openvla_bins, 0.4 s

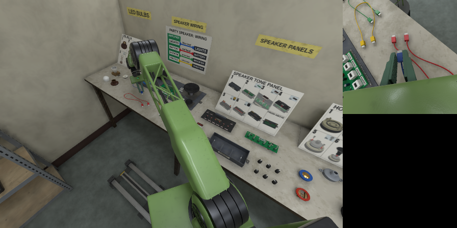R -233 -169 1127, 28 96 7, -92 29 -27, 15. Base. Camera 785, 0 -68 -74

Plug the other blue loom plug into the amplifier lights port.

134 105 108 172 141 163 0 128 128 128
